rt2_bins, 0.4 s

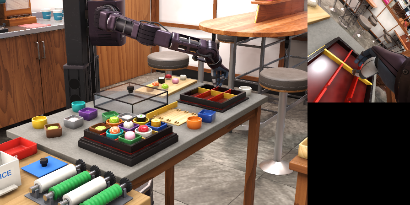R 602 -222 68, 0 0 -100, 49 87 0, 17, tips 13 25 104, 20 54 105, 5 54 105, -8 34 55, -18 33 50. Base. Camera 628 -2088 607, -16 93 -32, 99 17 -1

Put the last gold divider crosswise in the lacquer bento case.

0 128 128 158 128 128 128 201 128 128 128 128 128 128 128 128 128 128 128 128 128 128 128 128 128 128
